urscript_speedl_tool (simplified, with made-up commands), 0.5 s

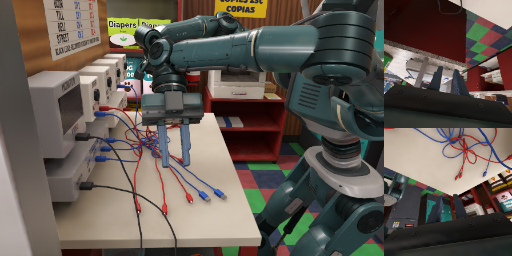R -67 235 936, 29 82 50, -87 0 49, 26. L -19 237 421, 13 76 -64, 98 0 19, 26. Base. Camera 456, 1 38 92, 100 -4 0

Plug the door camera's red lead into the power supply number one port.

right: speedl(in_tool([0.081, -0.056, 0.024, 0.30, -0.01, 0.44]), a=5)
right: rq_move(195)
left: speedl(in_tool([0.007, 0.053, 0.076, -0.25, -0.03, -0.30]), a=5)
left: rq_move(195)
set_base([0.000, 0.000, 0.000])
